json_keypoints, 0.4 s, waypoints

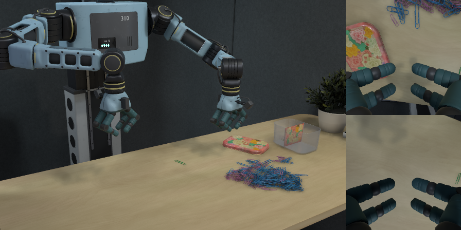R 446 -192 144, 1 1 -100, -17 99 1, 22, tips 19 -19 109, 19 19 109, -19 19 109, -19 -19 109. L 511 209 86, 0 1 -100, 6 -100 -1, 21, tips 19 19 109, 19 -19 109, -19 -19 109, -19 19 109. Camera 1370 -703 554, -75 58 -32, 61 79 1
{"right": {"points": [444.8, -193.3, 263.6, 449.2, -213.0, 143.4, 442.0, -171.4, 143.7], "thumb": [18.6, -19.0, 108.7], "index": [18.6, 19.5, 109.0], "middle": [-18.6, 19.0, 109.0], "ring": [-18.6, -19.2, 109.2]}, "left": {"points": [510.9, 208.1, 205.6, 512.2, 188.3, 85.5, 509.7, 229.6, 85.8], "thumb": [18.6, 18.9, 109.0], "index": [18.6, -18.7, 109.1], "middle": [-18.6, -19.3, 108.9], "ring": [-18.6, 19.4, 108.8]}}

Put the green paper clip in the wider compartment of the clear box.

{"right": {"points": [438.6, -253.1, 274.3, 442.2, -273.7, 154.3, 435.0, -232.1, 154.4], "thumb": [18.5, -19.0, 108.3], "index": [18.6, 19.6, 108.4], "middle": [-18.6, 18.4, 108.4], "ring": [-18.6, -19.1, 109.3]}, "left": {"points": [484.5, 97.4, 186.3, 487.2, 76.6, 66.4, 481.9, 117.5, 66.2], "thumb": [18.6, 18.5, 109.3], "index": [18.6, -18.3, 109.3], "middle": [-18.6, -19.5, 108.6], "ring": [-18.6, 19.4, 108.7]}}
